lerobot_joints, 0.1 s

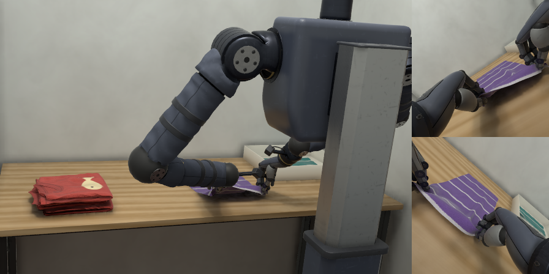R joints 51 36 -99 103 5 -54 89, 470 -75 39, 5 10 -99, 98 20 7, 0, tips 16 46 123, 21 59 125, 4 56 125, -12 54 122, -28 56 110. L joints 8 37 -64 107 -51 -51 96, 453 101 60, 52 -14 -84, -84 6 -53, 0, tips 16 -37 125, 22 -50 126, 4 -49 126, -12 -47 122, -28 -49 109. Torso joints 804. Base. Camera -979 650 610, 92 -32 -24, -31 -95 7
{"right_j1.pos": 51.1, "right_j2.pos": 36.3, "right_j3.pos": -99.0, "right_j4.pos": 103.3, "right_j5.pos": 5.1, "right_j6.pos": -54.5, "right_j7.pos": 89.4, "right_grip.pos": 0, "right_thumb_x.pos": 16.1, "right_thumb_y.pos": 45.6, "right_thumb_z.pos": 123.3, "right_index_x.pos": 21.4, "right_index_y.pos": 59.2, "right_index_z.pos": 124.8, "right_middle_x.pos": 3.8, "right_middle_y.pos": 56.2, "right_middle_z.pos": 125.3, "right_ring_x.pos": -12.4, "right_ring_y.pos": 53.8, "right_ring_z.pos": 122.1, "right_little_x.pos": -27.6, "right_little_y.pos": 55.9, "right_little_z.pos": 109.5, "left_j1.pos": 8.2, "left_j2.pos": 37.0, "left_j3.pos": -64.0, "left_j4.pos": 106.7, "left_j5.pos": -50.6, "left_j6.pos": -51.0, "left_j7.pos": 95.8, "left_grip.pos": 0, "left_thumb_x.pos": 15.7, "left_thumb_y.pos": -37.4, "left_thumb_z.pos": 125.1, "left_index_x.pos": 22.3, "left_index_y.pos": -49.8, "left_index_z.pos": 125.5, "left_middle_x.pos": 4.1, "left_middle_y.pos": -49.0, "left_middle_z.pos": 125.6, "left_ring_x.pos": -12.2, "left_ring_y.pos": -47.0, "left_ring_z.pos": 121.5, "left_little_x.pos": -27.5, "left_little_y.pos": -48.7, "left_little_z.pos": 108.7, "t1.pos": 804.5, "forward.pos": 0.0, "left.pos": 0.0, "turn_left.pos": 0.0}

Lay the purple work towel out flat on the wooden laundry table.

{"right_j1.pos": 51.5, "right_j2.pos": 35.6, "right_j3.pos": -100.3, "right_j4.pos": 103.0, "right_j5.pos": 5.2, "right_j6.pos": -55.6, "right_j7.pos": 90.3, "right_grip.pos": 0, "right_thumb_x.pos": 16.4, "right_thumb_y.pos": 55.6, "right_thumb_z.pos": 119.3, "right_index_x.pos": 20.9, "right_index_y.pos": 54.4, "right_index_z.pos": 123.7, "right_middle_x.pos": 4.0, "right_middle_y.pos": 53.4, "right_middle_z.pos": 124.1, "right_ring_x.pos": -12.3, "right_ring_y.pos": 53.8, "right_ring_z.pos": 122.1, "right_little_x.pos": -27.6, "right_little_y.pos": 56.1, "right_little_z.pos": 109.6, "left_j1.pos": 6.8, "left_j2.pos": 36.7, "left_j3.pos": -64.0, "left_j4.pos": 106.2, "left_j5.pos": -52.8, "left_j6.pos": -51.8, "left_j7.pos": 97.1, "left_grip.pos": 0, "left_thumb_x.pos": 16.6, "left_thumb_y.pos": -53.0, "left_thumb_z.pos": 120.0, "left_index_x.pos": 20.3, "left_index_y.pos": -39.4, "left_index_z.pos": 122.0, "left_middle_x.pos": 4.1, "left_middle_y.pos": -44.1, "left_middle_z.pos": 122.9, "left_ring_x.pos": -12.2, "left_ring_y.pos": -47.0, "left_ring_z.pos": 121.5, "left_little_x.pos": -27.5, "left_little_y.pos": -48.7, "left_little_z.pos": 108.7, "t1.pos": 804.1, "forward.pos": 0.1, "left.pos": 0.0, "turn_left.pos": 0.0}
